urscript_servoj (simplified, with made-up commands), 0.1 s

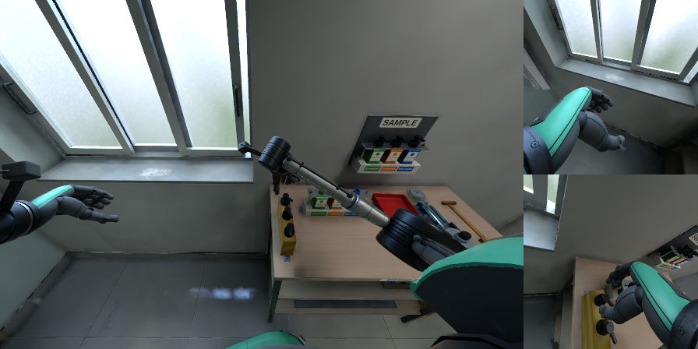R joints 40 35 -42 111 14 -112 84, 491 -215 182, 1 0 -100, 67 -75 0, 45, tips 15 17 124, 24 77 125, 7 77 125, -10 40 66, -21 39 60. L joints 34 89 -42 130 50 -42 94, 467 254 254, 25 -51 -82, -91 -42 -1, 64, tips 15 -7 124, 21 -86 125, 4 -86 126, -12 -87 121, -28 -89 109. Torso joints 334. Base. Camera 102 -24 600, 72 -22 -65, -28 -96 1
right: servoj([0.7021, 0.6158, -0.7364, 1.9378, 0.2388, -1.9552, 1.4604])
right: rq_move(136)
right: set_thumb([0.015, 0.017, 0.124])
right: set_index([0.024, 0.077, 0.125])
right: set_middle([0.007, 0.077, 0.125])
right: set_ring([-0.010, 0.040, 0.066])
right: set_little([-0.021, 0.039, 0.060])
left: servoj([0.6002, 1.5574, -0.7277, 2.2715, 0.8693, -0.7376, 1.6488])
left: rq_move(85)
left: set_thumb([0.015, -0.007, 0.124])
left: set_index([0.021, -0.086, 0.125])
left: set_middle([0.004, -0.086, 0.126])
left: set_ring([-0.012, -0.087, 0.121])
left: set_little([-0.028, -0.089, 0.109])
set_torso([0.334])
set_base([0.000, 0.000, 0.0000])

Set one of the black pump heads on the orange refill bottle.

right: servoj([0.6623, 0.6444, -0.7297, 1.9335, 0.2243, -1.9532, 1.5122])
right: rq_move(137)
right: set_index([0.024, 0.076, 0.126])
right: set_middle([0.006, 0.077, 0.125])
right: set_little([-0.021, 0.039, 0.059])
left: servoj([0.5992, 1.5567, -0.7285, 2.2701, 0.8684, -0.7368, 1.6485])
left: set_ring([-0.012, -0.086, 0.121])
left: set_little([-0.027, -0.089, 0.110])
set_base([0.000, 0.000, 0.0001])
